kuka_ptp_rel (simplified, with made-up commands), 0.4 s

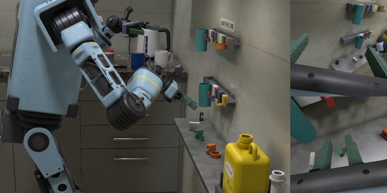R joints 37 34 -52 122 -11 -93 -108, 479 -221 139, 77 -28 -58, -33 -94 1, 26. L joints 21 39 13 121 -82 58 -40, 456 264 370, 59 -80 -7, -80 -59 -9, 110. Torso joints 502. Base. Camera -166 -1626 572, 30 92 -25, 95 -30 2

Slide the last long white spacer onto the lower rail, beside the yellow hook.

R: PTP_REL {A1 0.93, A2 -14.08, A3 -6.63, A4 -15.46, A5 -9.67, A6 -0.91, A7 5.93}
R: GRIP(23.1)
